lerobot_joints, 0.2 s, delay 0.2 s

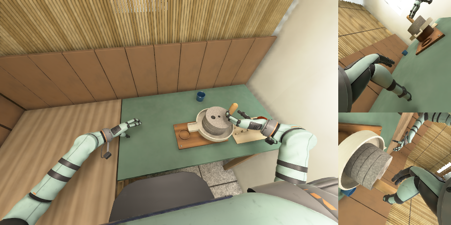R joints -14 14 37 128 118 -89 -105, 349 -351 196, 96 2 -29, -1 100 5, 42, tips 13 12 105, 18 66 106, 4 66 106. L joints 9 38 -28 105 100 -37 -49, 418 109 63, 29 -50 -82, -41 71 -58, 81, tips 13 10 103, 18 -89 104, 3 -89 105. Torso joints 316. Base. Camera 96 -14 617, 58 -11 -80, -17 -98 1
{"right_j1.pos": -14.3, "right_j2.pos": 14.3, "right_j3.pos": 37.4, "right_j4.pos": 127.8, "right_j5.pos": 117.8, "right_j6.pos": -88.5, "right_j7.pos": -105.2, "right_grip.pos": 52, "right_thumb_x.pos": 12.9, "right_thumb_y.pos": 11.7, "right_thumb_z.pos": 104.8, "right_index_x.pos": 18.2, "right_index_y.pos": 66.3, "right_index_z.pos": 105.6, "right_middle_x.pos": 3.6, "right_middle_y.pos": 66.4, "right_middle_z.pos": 105.8, "left_j1.pos": 9.3, "left_j2.pos": 38.3, "left_j3.pos": -27.6, "left_j4.pos": 104.7, "left_j5.pos": 99.7, "left_j6.pos": -36.7, "left_j7.pos": -48.6, "left_grip.pos": 100, "left_thumb_x.pos": 12.7, "left_thumb_y.pos": 10.3, "left_thumb_z.pos": 103.3, "left_index_x.pos": 17.8, "left_index_y.pos": -89.0, "left_index_z.pos": 104.3, "left_middle_x.pos": 3.4, "left_middle_y.pos": -89.5, "left_middle_z.pos": 105.3, "t1.pos": 315.8, "forward.pos": 0.0, "left.pos": 0.0, "turn_left.pos": 0.0}

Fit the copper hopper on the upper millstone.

{"right_j1.pos": -17.9, "right_j2.pos": 25.9, "right_j3.pos": 43.0, "right_j4.pos": 130.6, "right_j5.pos": 122.3, "right_j6.pos": -86.7, "right_j7.pos": -92.2, "right_grip.pos": 92, "right_thumb_x.pos": 12.8, "right_thumb_y.pos": -6.3, "right_thumb_z.pos": 104.3, "right_index_x.pos": 17.8, "right_index_y.pos": 83.5, "right_index_z.pos": 105.7, "right_middle_x.pos": 3.6, "right_middle_y.pos": 85.0, "right_middle_z.pos": 105.4, "left_j1.pos": 9.3, "left_j2.pos": 38.3, "left_j3.pos": -27.6, "left_j4.pos": 104.6, "left_j5.pos": 99.6, "left_j6.pos": -36.7, "left_j7.pos": -48.6, "left_grip.pos": 100, "left_thumb_x.pos": 12.7, "left_thumb_y.pos": 10.2, "left_thumb_z.pos": 103.3, "left_index_x.pos": 17.8, "left_index_y.pos": -89.0, "left_index_z.pos": 104.3, "left_middle_x.pos": 3.4, "left_middle_y.pos": -89.4, "left_middle_z.pos": 105.3, "t1.pos": 315.9, "forward.pos": 0.0, "left.pos": 0.1, "turn_left.pos": 0.0}
